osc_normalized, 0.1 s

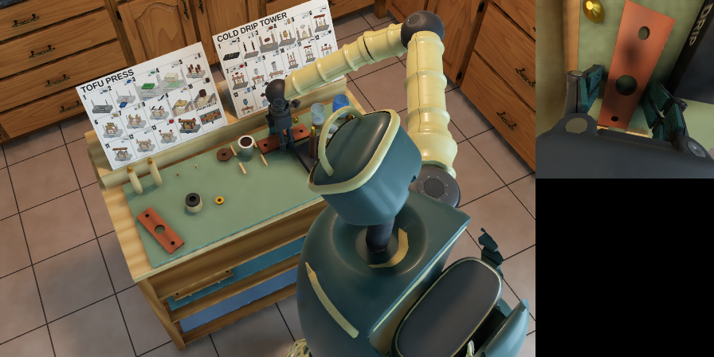R 696 -375 33, -1 1 -100, -93 37 1, 77. Base. Camera -193 465 1627, 42 -36 -83, -71 -70 -6

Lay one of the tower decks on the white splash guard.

[0.000, 0.000, 0.000, 0.000, 0.000, 0.000, 0.15, 0.000, 0.000, 0.000]
